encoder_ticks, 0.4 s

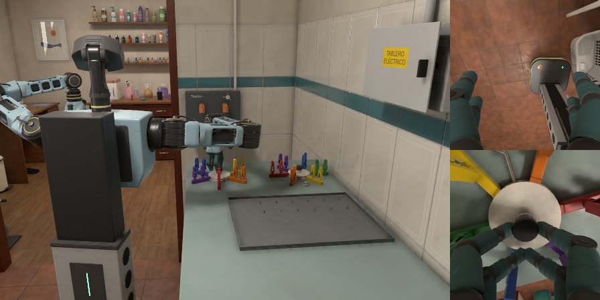R joints 75 66 -78 103 -97 90 47, 467 -317 45, 0 -1 -100, -98 18 0, 21, tips 18 -18 129, 19 19 130, -19 5 127, -19 -4 127. L joints 140 65 -120 113 114 -97 134, 406 284 226, 0 0 -100, 0 -100 0, 112, tips 19 66 131, 19 -66 131, -19 -66 131, -19 66 131. Torso joints 703. Base. Camera -1050 -517 582, 95 10 -28, 10 -100 -1
2899,2793,1162,3217,947,3072,2581,21,18,-18,129,19,19,130,-19,5,127,-19,-4,127,3637,2787,680,3333,3344,945,3573,112,19,66,131,19,-66,131,-19,-66,131,-19,66,131,703,0,0,2048

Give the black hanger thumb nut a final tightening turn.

2887,2781,1171,3190,944,3067,2811,7,18,14,111,19,-28,94,-19,-30,97,-19,30,96,3635,2784,679,3329,3345,946,3571,112,19,66,131,19,-66,131,-19,-66,131,-19,66,131,703,0,0,2048
